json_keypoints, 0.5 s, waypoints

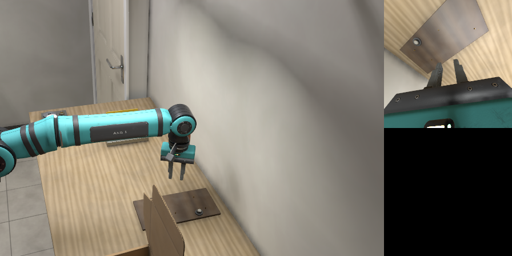R 779 -325 115, 0 1 -100, -70 71 0, 28. Base. Camera 54 -1130 988, 59 61 -53, 75 -65 8
{"arm": {"points": [779.2, -326.4, 234.9, 796.3, -342.5, 114.8, 762.7, -308.4, 115.0]}, "base": [0.0, 0.0, 0.000]}

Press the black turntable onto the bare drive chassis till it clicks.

{"arm": {"points": [804.1, -432.4, 189.4, 821.4, -448.1, 69.3, 786.2, -415.6, 69.5]}, "base": [0.3, 0.0, 0.000]}
